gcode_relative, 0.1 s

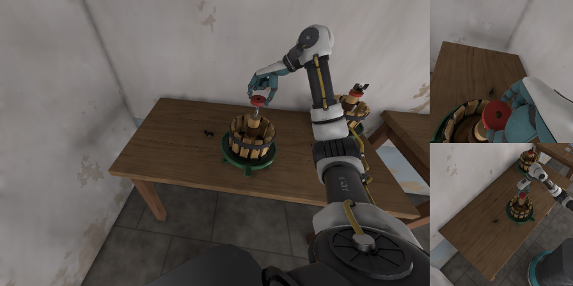R 499 -424 317, -10 21 -97, 90 43 0, 33, tips 16 13 124, 15 77 125, 6 45 63, -10 43 56, -22 42 51. Base. Head -26 43. Camera 95 -43 632, 61 -32 -72, -44 -90 2

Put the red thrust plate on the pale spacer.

G91 G1 X-0.1 Y-0.4 Z-1.4 A0.2 B0.1 C0.2 S17.5
